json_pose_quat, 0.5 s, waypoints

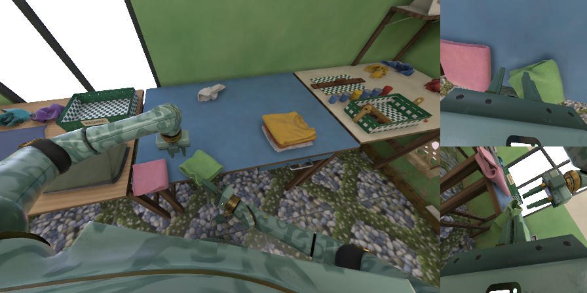R 349 108 803, 46 89 3, 19 -13 97, 4. L 435 232 856, 2 8 -100, 35 -94 -7, 37. Base. Head 9 54. Camera 136 11 1370, 58 9 -81, 15 -99 0
{"right": {"position": [0.349, 0.108, 0.803], "rotation": [0.087, 0.241, 0.653, 0.713], "gripper": 0.004}, "left": {"position": [0.435, 0.232, 0.856], "rotation": [0.036, -0.984, -0.176, -0.014], "gripper": 0.037}, "base": [0.000, 0.000, 0.000], "head": [0.151, 0.949]}

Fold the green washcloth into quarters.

{"right": {"position": [0.349, 0.107, 0.802], "rotation": [0.069, 0.221, 0.655, 0.719], "gripper": 0.000}}
